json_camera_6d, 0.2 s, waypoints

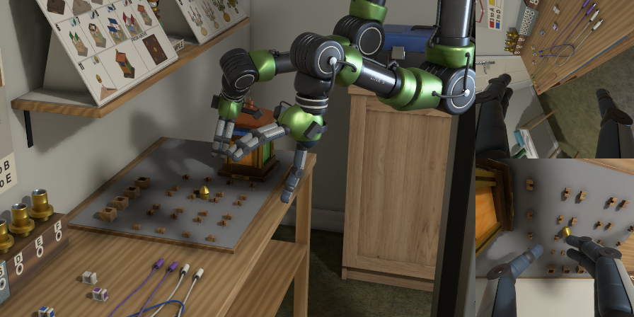R -45 -24 1842, -22 92 31, -5 31 -95, 35, tips 0 -27 145, 12 25 147, -12 26 146. L 44 29 1325, -63 78 -2, 64 54 55, 126, tips 0 75 145, 12 -74 147, -12 -74 147. Base. Camera 790, 0 -93 -37
{"right": {"position": [-0.045, -0.024, 1.842], "rotation": [0.974, 0.227, 0.026, -0.046, 0.305, -0.951], "gripper": 0.035, "thumb": [0.000, -0.027, 0.145], "index": [0.012, 0.025, 0.147], "middle": [-0.012, 0.026, 0.146]}, "left": {"position": [0.044, 0.029, 1.325], "rotation": [-0.438, -0.333, 0.835, 0.640, 0.537, 0.549], "gripper": 0.126, "thumb": [0.000, 0.075, 0.145], "index": [0.012, -0.074, 0.147], "middle": [-0.012, -0.074, 0.147]}, "base": [0.000, 0.000, 0.000]}

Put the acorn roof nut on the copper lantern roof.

{"right": {"position": [-0.063, 0.026, 1.829], "rotation": [0.929, 0.348, -0.126, -0.227, 0.267, -0.936], "gripper": 0.035, "thumb": [0.000, -0.027, 0.145], "index": [0.012, 0.026, 0.147], "middle": [-0.012, 0.026, 0.146]}, "left": {"position": [0.044, 0.029, 1.325], "rotation": [-0.437, -0.333, 0.835, 0.641, 0.536, 0.549], "gripper": 0.126, "thumb": [0.000, 0.075, 0.145], "index": [0.012, -0.074, 0.147], "middle": [-0.012, -0.074, 0.147]}, "base": [0.000, 0.000, 0.000]}
